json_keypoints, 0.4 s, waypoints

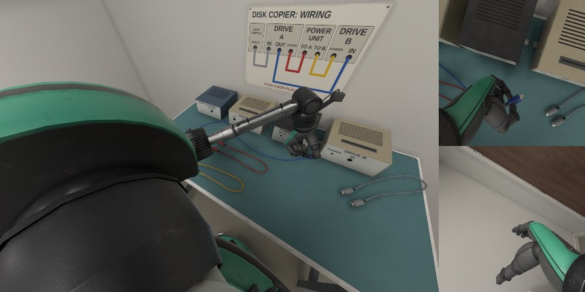R 317 -470 480, 87 47 17, 49 -87 -8, 96, tips 15 -12 123, 21 106 124, 4 106 125, -13 107 122, -28 104 102. L 497 109 74, -13 -72 -69, -35 -62 71, 3, tips 18 -34 106, 18 -59 108, 6 -45 63, -10 -43 55, -22 -42 51. Base. Head 50 45. Camera 98 63 506, 37 54 -75, 77 -64 -8
{"right": {"points": [213.5, -526.8, 459.0, 288.9, -420.0, 484.7, 345.7, -520.7, 474.9], "thumb": [14.9, -12.0, 123.1], "index": [21.1, 105.6, 124.2], "middle": [3.9, 106.3, 125.3], "ring": [-12.5, 106.7, 121.6], "little": [-28.1, 104.4, 102.2]}, "left": {"points": [512.1, 194.7, 156.2, 493.0, 101.6, 81.9, 501.1, 116.0, 65.5], "thumb": [18.3, -33.7, 105.7], "index": [18.2, -58.7, 107.6], "middle": [6.5, -45.3, 62.9], "ring": [-10.4, -43.3, 55.5], "little": [-22.0, -42.0, 50.8]}, "base": [0.0, 0.0, 0.000], "head": [0.879, 0.786]}

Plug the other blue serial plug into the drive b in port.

{"right": {"points": [213.6, -526.8, 458.7, 289.0, -420.0, 484.5, 345.8, -520.7, 474.6]}, "left": {"points": [501.0, 116.1, 153.7, 524.8, 41.3, 62.3, 526.5, 57.9, 51.3], "thumb": [19.8, -49.9, 96.3], "index": [22.3, -41.6, 97.0], "middle": [6.5, -44.6, 62.8], "ring": [-10.2, -42.8, 55.6], "little": [-21.5, -41.6, 51.1]}, "base": [0.1, 0.0, 0.000]}
